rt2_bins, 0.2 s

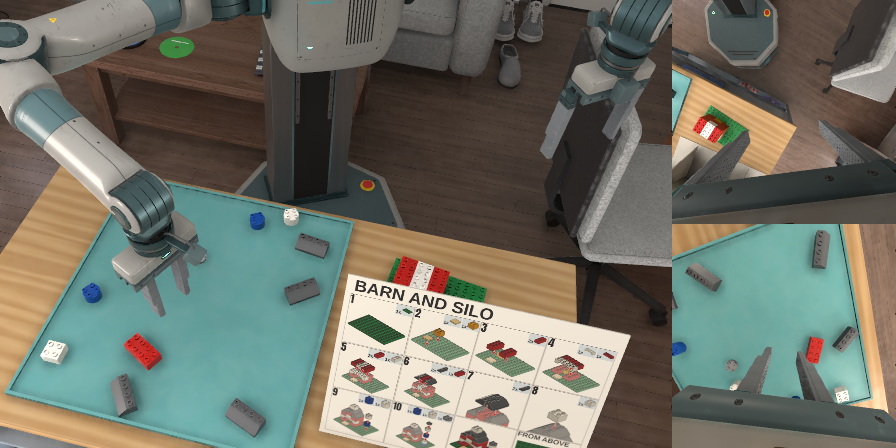R 601 -424 109, 0 1 -100, 59 -81 -1, 46. L 549 329 288, 0 0 -100, -15 99 0, 128. Base. Camera 1213 -349 1064, -58 20 -79, 26 96 6

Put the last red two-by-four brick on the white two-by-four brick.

0 144 101 115 128 128 125 164 128 128 128 128 128 128 0 128 128 128
